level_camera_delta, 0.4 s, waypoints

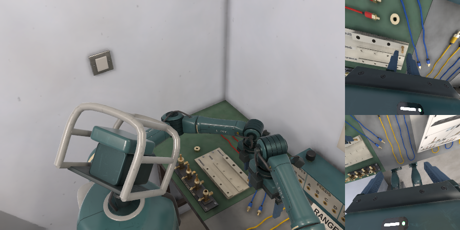R 200 829 594, 0 100 0, 39 0 -92, 110. L 217 1011 856, 0 100 0, 48 0 -87, 22. Base. Camera 1096, -5 64 77, 100 8 0

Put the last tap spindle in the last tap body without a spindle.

R500500500 L500531500500500500500
